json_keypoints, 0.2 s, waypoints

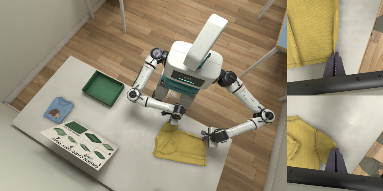R 367 15 33, 4 1 -100, -98 -20 -5, 3. L 401 293 24, -3 -1 -100, -98 -20 3, 3. Base. Camera 679 -119 1196, -35 -11 -93, -36 93 3
{"right": {"points": [361.3, 14.3, 152.7, 377.7, 17.6, 33.4, 355.6, 13.1, 32.3]}, "left": {"points": [404.9, 293.3, 144.2, 389.9, 290.2, 24.6, 412.6, 294.9, 23.9]}, "base": [0.0, 0.0, 0.000]}

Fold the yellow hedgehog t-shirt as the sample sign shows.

{"right": {"points": [359.9, 13.7, 164.7, 375.1, 16.5, 45.3, 354.7, 12.4, 44.4]}, "left": {"points": [409.1, 294.1, 148.7, 388.1, 289.7, 30.2, 408.0, 293.8, 28.3]}, "base": [-0.2, -0.1, 0.000]}
